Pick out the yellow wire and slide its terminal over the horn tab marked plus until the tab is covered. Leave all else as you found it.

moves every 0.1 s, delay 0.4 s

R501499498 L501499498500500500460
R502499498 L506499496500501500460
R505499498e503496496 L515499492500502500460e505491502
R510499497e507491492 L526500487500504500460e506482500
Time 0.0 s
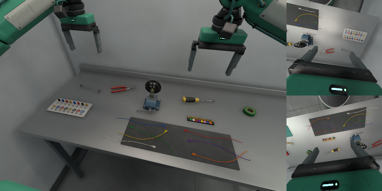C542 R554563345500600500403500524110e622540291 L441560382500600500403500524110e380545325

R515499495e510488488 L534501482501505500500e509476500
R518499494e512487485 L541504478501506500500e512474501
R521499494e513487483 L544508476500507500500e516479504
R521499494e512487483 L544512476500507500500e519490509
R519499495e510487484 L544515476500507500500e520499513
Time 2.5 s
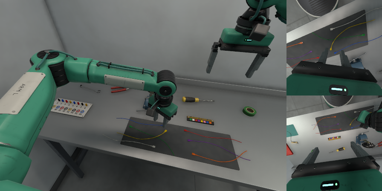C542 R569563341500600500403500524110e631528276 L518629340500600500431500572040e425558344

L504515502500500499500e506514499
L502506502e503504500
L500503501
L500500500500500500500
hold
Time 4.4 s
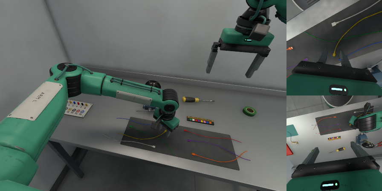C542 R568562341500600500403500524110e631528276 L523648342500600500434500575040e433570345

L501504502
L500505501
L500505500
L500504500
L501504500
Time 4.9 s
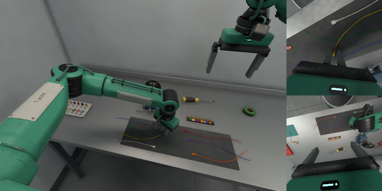C542 R568562341500600500403500524110e631528276 L523649343500600500434500575017e434571345

L500503499
L499499499
hold
hold
hold
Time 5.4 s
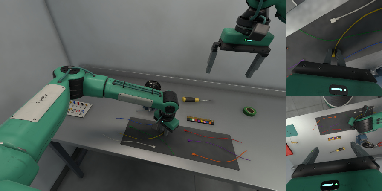C542 R568562341500600500403500524110e631528277 L524652343500600500434500575017e435572345

hold
hold
L501499500
hold
L501499500
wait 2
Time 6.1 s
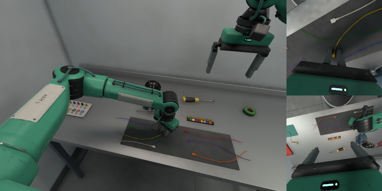C542 R568562341500600500403500524110e631528276 L524652343500600500434500575017e434572344

hold
L499499499500501500483
hold
hold
hold
L499496500
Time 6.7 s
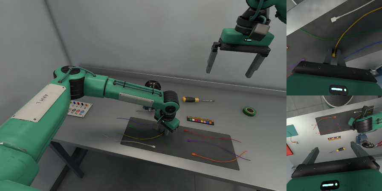C542 R568562341500600500403500524110e631528276 L524652344500600500434500575017e435572344

L499491500
L498482501500498500500
L497473502500494500500
L495465506500490500500
L492460510500487500500e492478501
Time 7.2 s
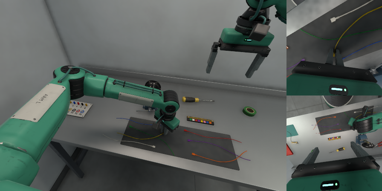C542 R568562341500600500403500524110e631528276 L524651344500600500435500576008e435572344

Re499501502 L489459515500485500500
L487460520500485500500e488482499
L485464525500485500500e486485498
Re499502502 L484469528500484500500
L484471532500484500500
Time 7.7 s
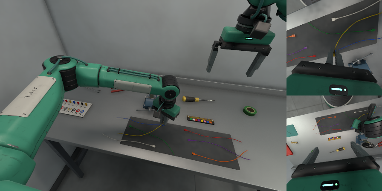C542 R568561341500600500403500524110e631527276 L522633348500600500423500564008e431563345

L485475535500484500500
L486482535500485500500
L490486533500488500500
L494492527500492500500
L498496520501496500500
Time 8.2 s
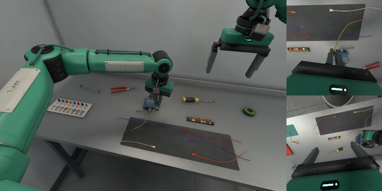C542 R568562341500600500403500524110e631528276 L515618361500600500409500542008e424554344

L500498513
L500499507
L500499503
hold
hold
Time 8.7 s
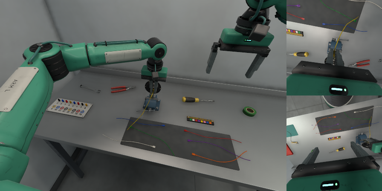C542 R568563341500600500403500524110e631528276 L511612378500600500403500524008e424552344

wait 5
L498501501
L497502502
L498502502
L499501502
L499500502
